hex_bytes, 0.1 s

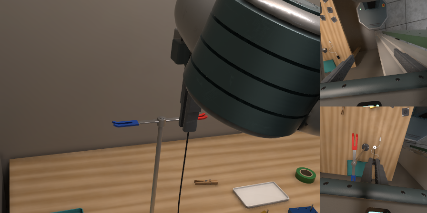R 83 337 619, -1 100 0, 33 0 -94, 9. L 274 127 90, 0 100 0, 27 0 -96, 128. Camera 715, 4 44 89, 100 -9 0

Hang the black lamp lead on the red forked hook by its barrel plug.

8D77A7800800800800FFF800800800800800800000
